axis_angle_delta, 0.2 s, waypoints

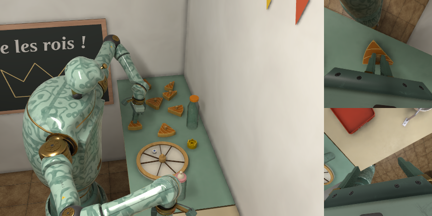R 523 -409 251, 0 0 -100, 0 -100 0, 110. L 246 377 44, -17 -9 -98, -46 89 -1, 14. Base. Camera 602 -1085 1293, -11 78 -61, 99 14 1

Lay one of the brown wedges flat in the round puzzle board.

right position: 0.0 0.0 0.0
left position: 1.0 -1.0 5.7; rotation: -0.12 0.61 -0.78 0.6; gripper: 0.0
base: 0.0 -0.1 0.0
